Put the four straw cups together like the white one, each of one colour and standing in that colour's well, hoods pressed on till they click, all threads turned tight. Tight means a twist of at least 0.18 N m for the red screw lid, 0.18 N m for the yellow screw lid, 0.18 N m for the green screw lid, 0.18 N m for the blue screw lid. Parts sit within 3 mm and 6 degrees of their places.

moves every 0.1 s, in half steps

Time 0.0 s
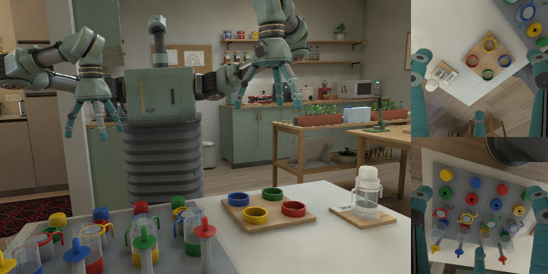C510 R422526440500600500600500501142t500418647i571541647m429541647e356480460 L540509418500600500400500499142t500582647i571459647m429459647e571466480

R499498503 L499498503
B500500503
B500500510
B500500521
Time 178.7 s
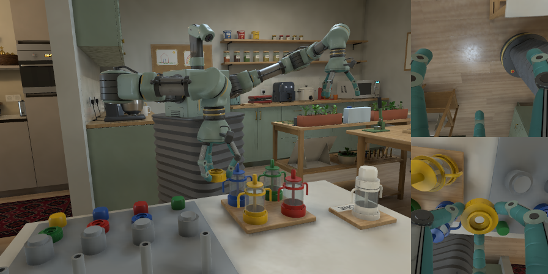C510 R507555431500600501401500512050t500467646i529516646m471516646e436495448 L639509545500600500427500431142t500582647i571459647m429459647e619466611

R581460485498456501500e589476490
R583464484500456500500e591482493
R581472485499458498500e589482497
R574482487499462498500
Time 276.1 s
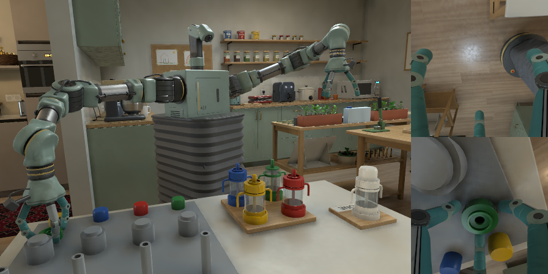C510 R396586413500600500429500570064t500460647i535520647m466520647e386500477 L638509544500600500427500431142t500582647i571459647m429459647e619467610

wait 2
Rt500505500i496498500m504497500
Rt500512500i490494500m510494500
Rt500504499i495497499m505497499
Rt500501500i499499500m501499500
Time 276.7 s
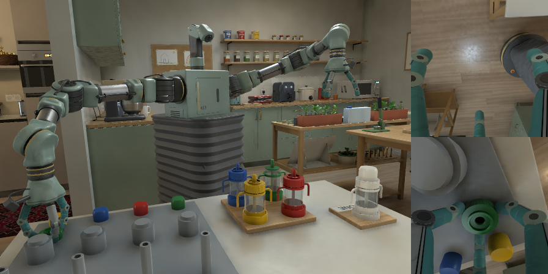C510 R396586413500600500429500570053t500466647i530518647m470517647e386500477 L638509544500600500427500431142t500582647i571459647m429459647e619467610

Rt500505498i494497498m506496498
Rt500510497i489494496m511493496
Rt500513496i485491494m515491494
Ri486491495
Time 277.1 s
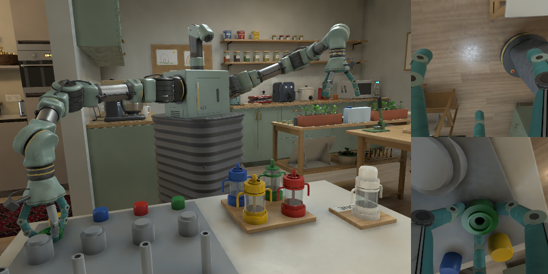C510 R396586412500600500429500570050t500468646i529517646m471516646e386500477 L638509544500600500427500431142t500582647i571459647m429459647e619467610

hold
Ri486492496
hold
hold
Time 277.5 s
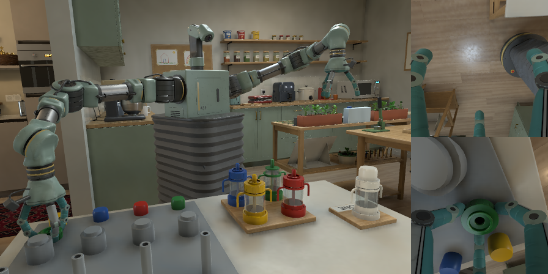C510 R396586412500600500429500570050t500468646i529517646m471516646e386500477 L638509544500600500427500431142t500582647i571459647m429459647e619467610

R505480504
R513462506500498500500
R536446514500494500500
R560442523500486500500
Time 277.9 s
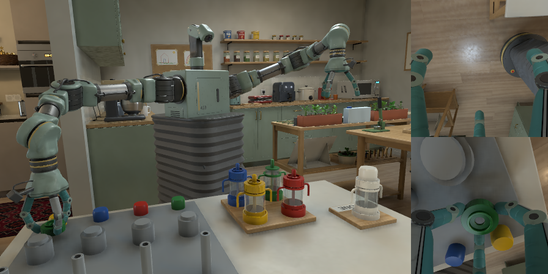C510 R399580414500600500427500568050t500468646i529517646m471516646e384499479 L638509544500600500427500431142t500582647i571459647m429459647e619467610

R588442532500478500500
R603444537500470500500
R613446538500466500500
R616450539500466500500
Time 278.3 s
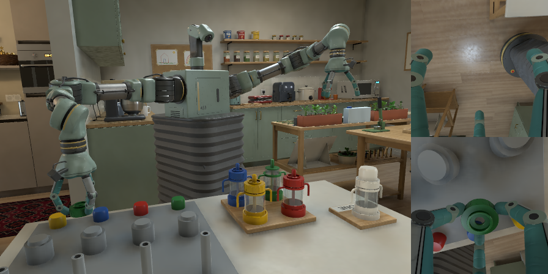C510 R417571420500600500416500554050t500468646i529517646m471516646e383498480 L638509545500600500427500431142t500582647i571459647m429459647e619467610

R617452541500466500500
R617456541500466500500
R617458541500466500500
R619460541502466499500i486492495m514493496
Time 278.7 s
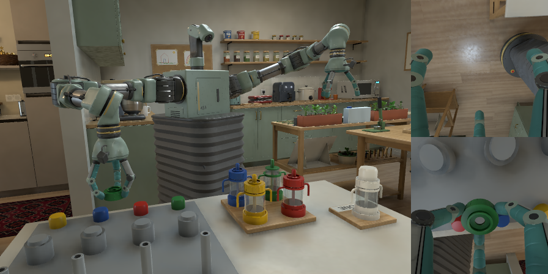C510 R438564426500600499407500536050t500468646i529517646m471516646e387497476 L638509544500600500427500431142t500582647i571459647m429459647e619467610

R619460541502466499500
R619460541500466500500
R619462541500466500500e566494443 Le500498496
R619466541500466500500
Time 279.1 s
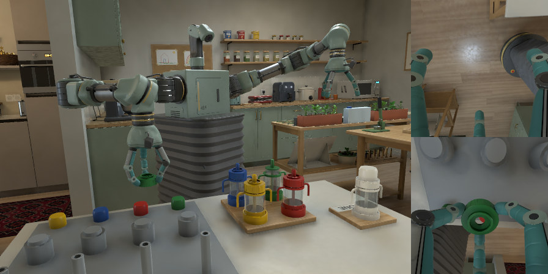C510 R460558433500600500401500515050t500468646i529517646m471517646e396498467 L638509544500600500427500431142t500582647i571459647m429459647e619467610

R618466540500466500500
R619468541500466500500
R620470543502466499500
R622472542502466499500
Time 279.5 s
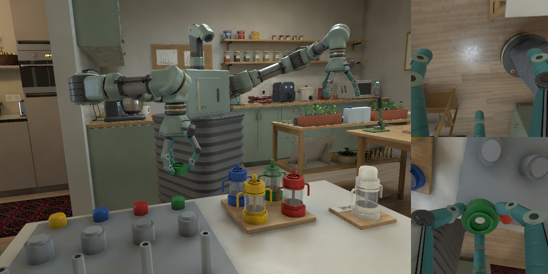C510 R478553439499600499400499497050t500468646i529517646m471517646e410495457 L639509545500600500427500431142t500582647i571459647m429459647e619466611

R619474541502466499500
R621474540500466500500
R622476542500466500500
R622478542499466498500
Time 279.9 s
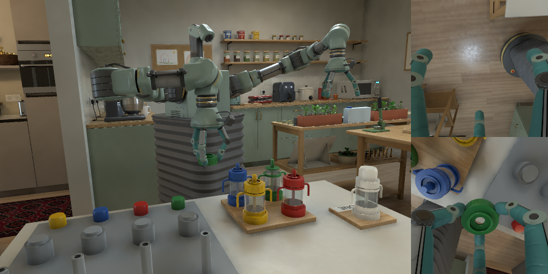C510 R500549446499600500403499476050t500468646i529517646m471517646e430493450 L639509545500600500427500431142t500582647i571459647m429459647e619466611

R620482543501466497500
R620486543501466497500
R622490542500466500500
R622494542500466500500
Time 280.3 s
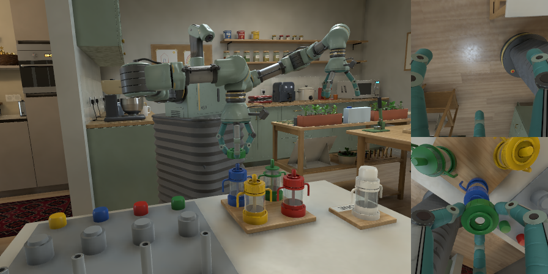C510 R525546454499600500411499454050t500468646i529517646m471517646e452491447 L639509545500600500427500431142t500582647i571459647m429459647e619466611

R619500541500466500500
R614506540499468498500
R601512534499472498500
R583518528499480498500
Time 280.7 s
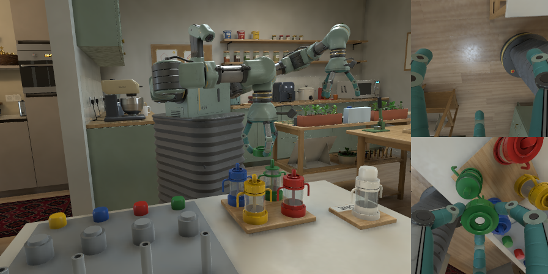C510 R545548461499600500422499438050t500468646i529517646m471517646e473490449 L639509545500600500427500431142t500582647i571459647m429459647e619466611

R559520521500488500500
R540518516
R521510508
R506502503501500497500
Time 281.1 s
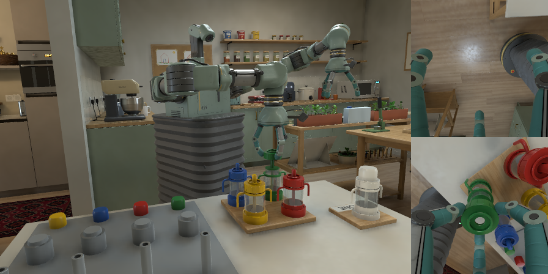C510 R552551463499600500424499435050t500468646i529517646m471517646e483491451 L639509545500600500427500431142t500582647i571459647m429459647e619466611

hold
hold
hold
R498498501
hold
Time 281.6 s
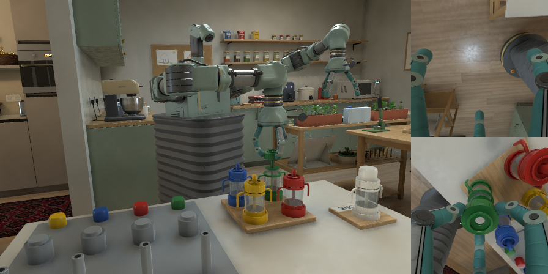C510 R552551463500600500424500435050t500468646i529517646m471517646e482492451 L639509545500600500427500431142t500582647i571459647m429459647e619466611

R497500499
hold
hold
R496498500
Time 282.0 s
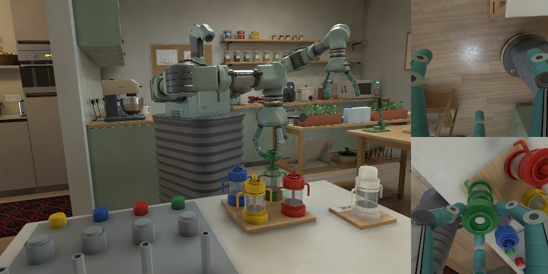C510 R552551463500600500424500435050t500468646i529517646m471517646e482492451 L639509545500600500427500431142t500582647i571459647m429459647e619466611

Rt500511497i485493495m515492495
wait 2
Rt500517494i478488491m522488491
R498502501t500521492i473485487m528485487
R498504501t500521492i473484487
R497506499
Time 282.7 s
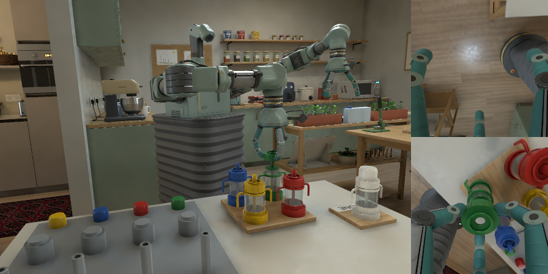C510 R552552463500600500424500435049t500469646i529517646m472517646e482492451 L639509545500600500427500431142t500582647i571459647m429459647e619466611

R496506500
R496508500
R497510502
R498512501
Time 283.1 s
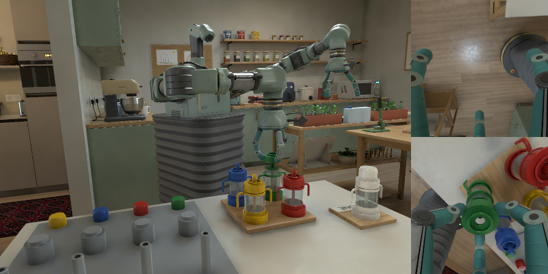C510 R552554463500600500424500435049t500469646i529517646m472517646e482493451 L639509545500600500427500431142t500582647i571459647m429459647e619466611

R498512501
R498512501
R498510501
R497512502
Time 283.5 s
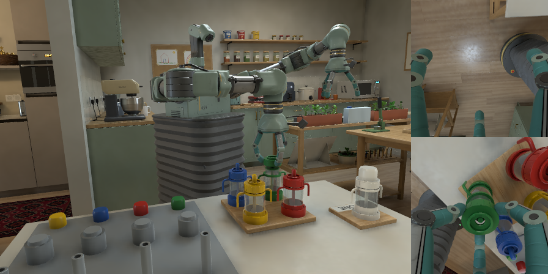C510 R552557463500600500424500435049t500469646i529517646m472517646e482495451 L639509545500600500427500431142t500582647i571459647m429459647e619466611

R497512502
R496512500
R497510499
R497510499
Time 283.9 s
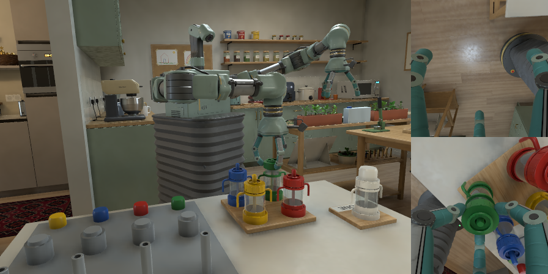C510 R552559463500600500424500435049t500469646i529517646m472517646e482496451 L639509545500600500427500431142t500582647i571459647m429459647e619466611

R498510501
R498512501
R498512501
R498512501i472485487m528485486
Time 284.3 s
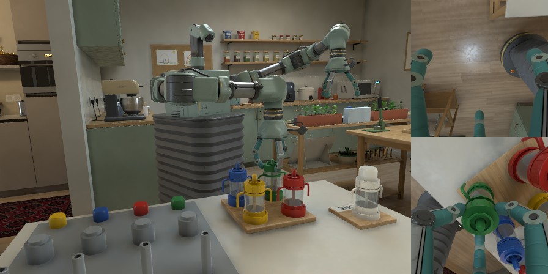C510 R552561463500600500424500435049t500469646i529517646m472517646e482498451 L639509545500600500427500431142t500582647i571459647m429459647e619466611

R498512501
R497516499
R497498499
hold
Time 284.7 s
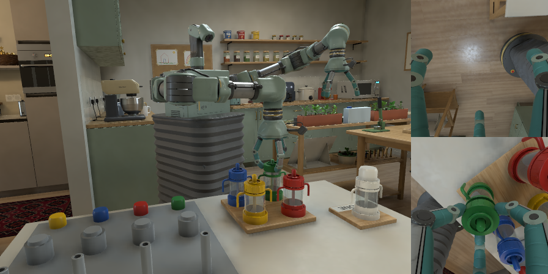C510 R552561463500600500424500435049t500469646i529517646m472517646e482498451 L639509545500600500427500431142t500582647i571459647m429459647e619466611

hold
hold
hold
hold
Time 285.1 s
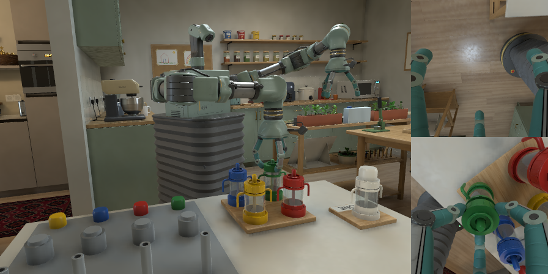C510 R552561463500600500424500435049t500469646i529517646m472517646e482498451 L639509545500600500427500431142t500582647i571459647m429459647e619466611

R497506502
R497510502500508500500
R497512502500544500500
R496510500500584500500
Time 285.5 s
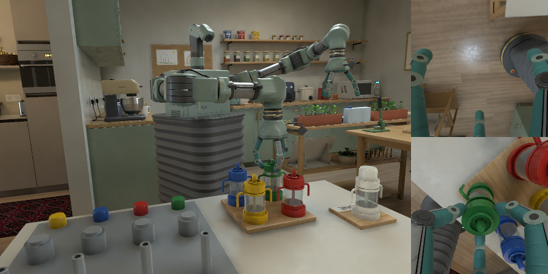C510 R552561463500600500420500441049t500469646i529517646m472517646e482498451 L639509545500600500427500431142t500582647i571459647m429459647e619466611

R496510500500616500500
R496510500501626502500
R495510503501628502500
R495510503501628502500e503544505
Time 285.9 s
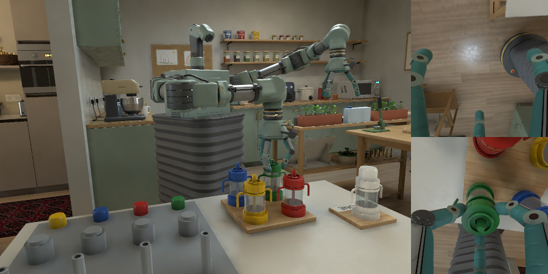C510 R552562463500600500402500518049t500469646i529517646m472517646e482502451 L639509545500600500427500431142t500582647i571459647m429459647e619466611

R495510503500630500500
R495510503500630500500
R495508503500630500500
R495508503501628502500i471487487m527485487
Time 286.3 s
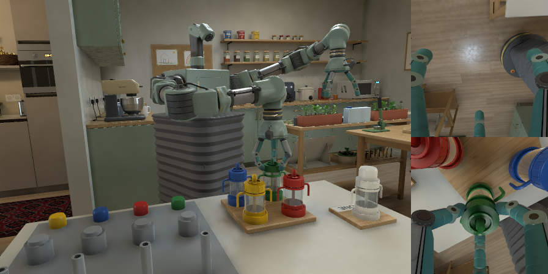C510 R552562463501600499443501582049t500469646i529517646m472517646e482508451 L639509545500600500427500431142t500582647i571459647m429459647e619466611

R498508504503628501500
R498508504502628499500
R498508504500630500500e506526506
R498508504500630500500e505516504
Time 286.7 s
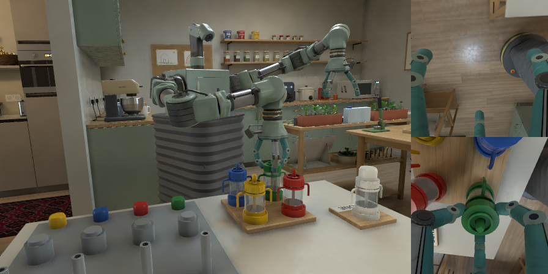C510 R552562463500600499507501600049t500469646i529517646m472517646e482513452 L639509545500600500427500431142t500582647i571459647m429459647e619466611

R498508504501628502500e505502501
R498508504502628499500e503502501
R498508504502628499500e504508502
R498506504502630499500e501508502
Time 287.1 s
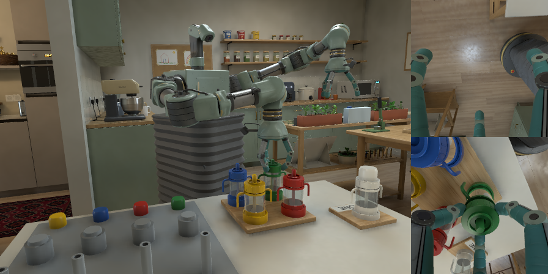C510 R551562463500600500581500559049t500469646i529517646m472517646e482513452 L639509545500600500427500431142t500582647i571459647m429459647e619467611

R498506504500628500500
R499506503500622500500
R499506503500586500500
hold
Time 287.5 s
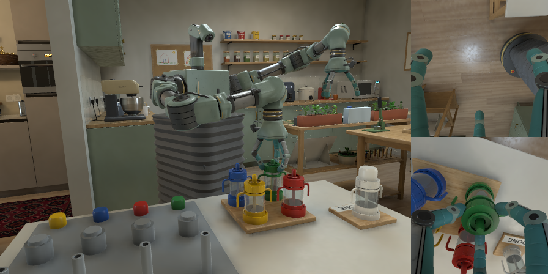C510 R551562463500600500600500501049t500469646i529517646m472517646e483515453 L639509545500600500427500431142t500582647i571459647m429459647e619466611

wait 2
R498504501t500516495i478489491m521489492
R500500500t500505498i492496498m508496498
R499498498t500499500i501500500m499500500
R499496498t500498500i502501500m499501500
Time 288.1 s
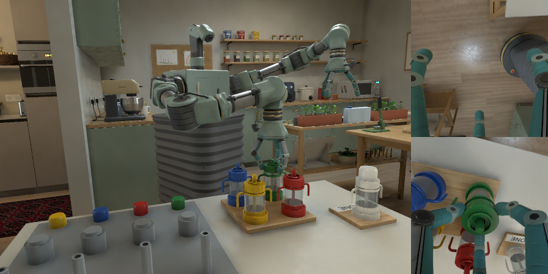C510 R552562463500600500600500496051t500467646i530518646m471517646e483516453 L639509545500600500427500431142t500582647i571459647m429459647e619466611

Rt500498500i502502500m498502500
R498496501500494500500t500497500i503502500m497502500
R497496502500458500500t500494500i504502500m496502500
R497496502500416500500i503501500
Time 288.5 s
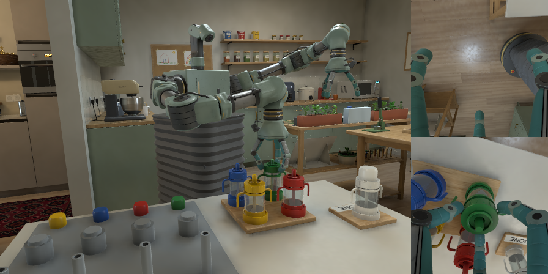C510 R552562463499600500600501502060t500463646i533520646m467519646e483515453 L639509545500600500427500431142t500582647i571459647m429459647e619466611

R497496502502384499500
R498496501502374499500
R498498501500372500500
R497498499500372500500
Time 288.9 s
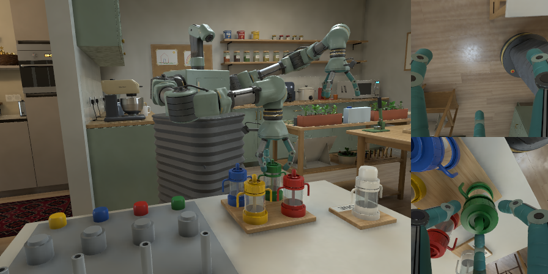C510 R552562463500600500573500568064t500460646i535520646m466520646e482509452 L639509545500600500427500431142t500582647i571459647m429459647e619466611

R497498499500372500500
R497496499502374499500
R498496501500374500500
R498496501500374500500
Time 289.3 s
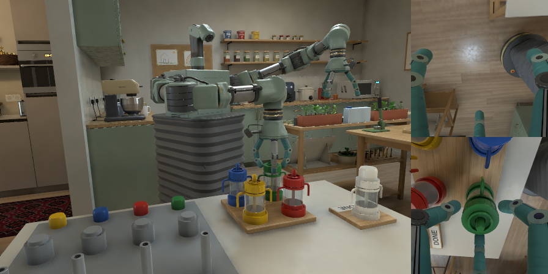C510 R552562463500600500504500600064t500460646i535520646m466520646e482503451 L639509545500600500427500431142t500582647i571459647m429459647e619466611

R498498501500372500500
R498498501502372499500
R497498499502372499500
R496498500500372500500
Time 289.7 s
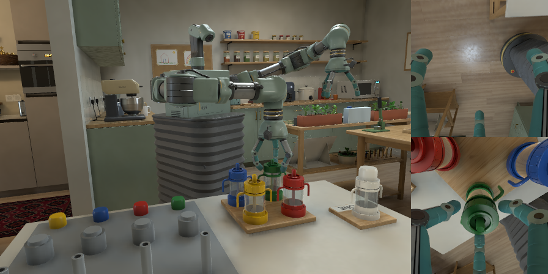C510 R552562463500600500440500580064t500460646i535520646m466520646e482498451 L639509545500600500427500431142t500582647i571459647m429459647e619466611

R496496500499372498500e503484501
R497498502500372500500
R498498501500374500500
R498498501500374500500
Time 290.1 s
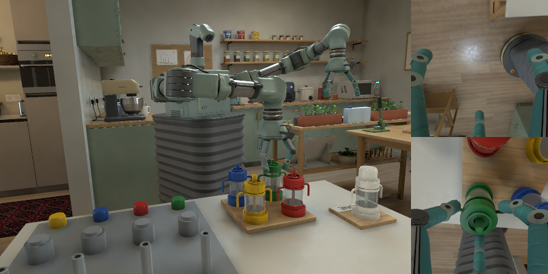C510 R552562463500600500400500505064t500460646i535520646m466520646e483494451 L639509545500600500427500431142t500582647i571459647m429459647e619466611

R498496501500374500500
R498496501502372499500
R497498502502372499500
R496498500500372500500
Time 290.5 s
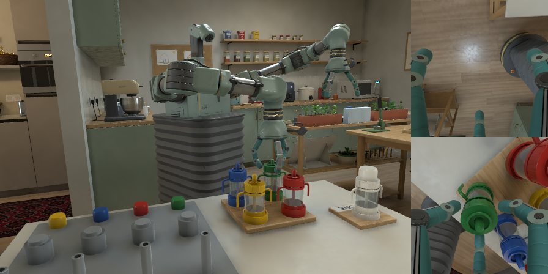C510 R552562463500600500419500442064t500460646i535520646m466520646e483490451 L639509545500600500427500431142t500582647i571459647m429459647e619466611

R496498500500372500500
R498496501500380500500
R498498501500416500500
R498498501500458500500
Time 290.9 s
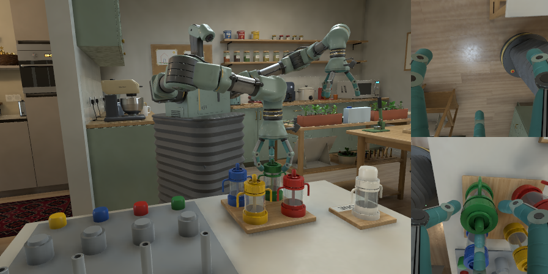C510 R552562463500600500486500401064t500460646i535520646m466520646e484487452 L639509545500600500427500431142t500582647i571459647m429459647e619466611

R498498501500488500500
hold
hold
Rt500504500i497498500m503498500
